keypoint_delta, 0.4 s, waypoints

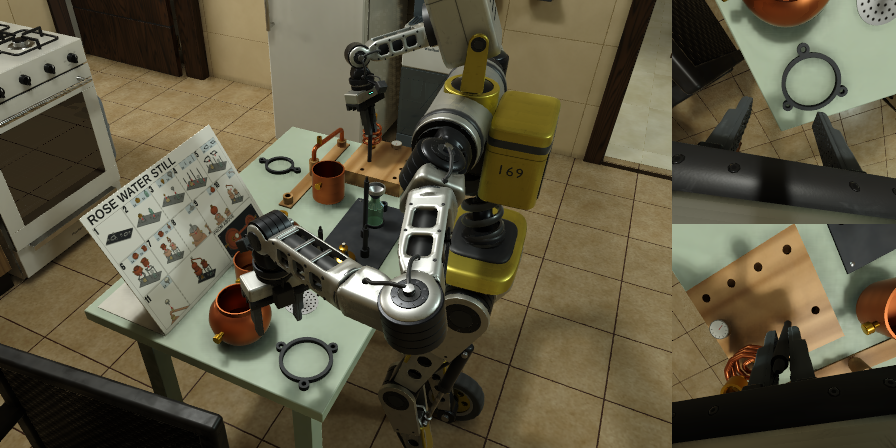R 96 796 1438, 19 97 -17, -66 0 -75, 11. L -107 796 722, 0 100 0, 88 0 48, 66. Base. Camera 945, 0 62 78, 100 0 0

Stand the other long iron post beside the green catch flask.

R500470500494500492508500509 L500500500 B500500500
